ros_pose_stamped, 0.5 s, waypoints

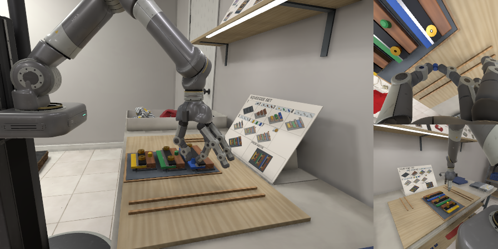R 577 -185 97, 4 -4 -100, 81 -58 6, 11, tips 0 -19 176, 30 110 168, 0 16 178, -30 110 168. Base. Camera 449 -776 341, 16 96 -23, 99 -16 4
pose: {position: {x: 0.5768, y: -0.1855, z: 0.0971}, orientation: {x: 0.889, y: 0.458, z: 0.009, w: 0.027}}
gripper: {position: 0.0112}
thumb: {thumb_x: 0.0000, thumb_y: -0.0190, thumb_z: 0.1762}
index: {index_x: 0.0303, index_y: 0.1102, index_z: 0.1677}
middle: {middle_x: 0.0000, middle_y: 0.0155, middle_z: 0.1781}
ring: {ring_x: -0.0303, ring_y: 0.1104, ring_z: 0.1677}
base: {forward: 0.0000, left: 0.0000, turn_left: 0.000}

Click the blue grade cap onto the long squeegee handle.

pose: {position: {x: 0.6228, y: -0.0785, z: 0.0968}, orientation: {x: 0.985, y: 0.170, z: 0.004, w: 0.026}}
gripper: {position: 0.0000}
thumb: {thumb_x: 0.0000, thumb_y: -0.0153, thumb_z: 0.1751}
index: {index_x: 0.0303, index_y: 0.1103, index_z: 0.1676}
middle: {middle_x: 0.0000, middle_y: 0.0097, middle_z: 0.1762}
ring: {ring_x: -0.0303, ring_y: 0.1103, ring_z: 0.1678}
